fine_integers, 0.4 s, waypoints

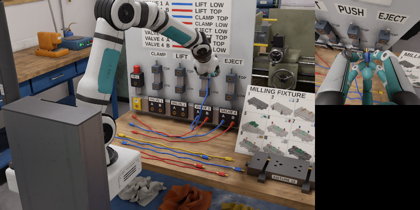R 712 -139 324, 72 7 -69, -46 -70 -55, 21, tips 0 -25 147, 23 -7 147, 6 8 145, 12 -17 93, -10 -4 145. Base. Camera -719 -664 799, 81 45 -38, 47 -88 -3
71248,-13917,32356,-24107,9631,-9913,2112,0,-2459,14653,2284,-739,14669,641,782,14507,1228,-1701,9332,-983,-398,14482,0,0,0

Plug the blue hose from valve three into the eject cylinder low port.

74501,-18804,25446,-23951,11760,-9325,621,0,-2474,14658,2278,-755,14606,-267,-34,13787,1204,-1674,9395,100,293,13712,-7,2,1
